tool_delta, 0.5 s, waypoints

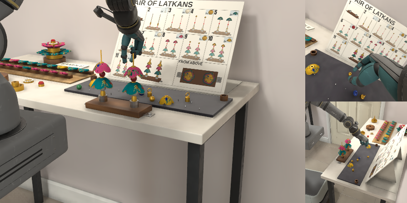R -71 237 1123, -26 96 14, 63 6 78, 8, tips 13 24 104, 13 53 104, 5 36 62. Camera 344, 0 31 95, 100 0 0

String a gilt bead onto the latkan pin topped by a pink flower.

R463549549500502490507t500495501i499506501m499500501
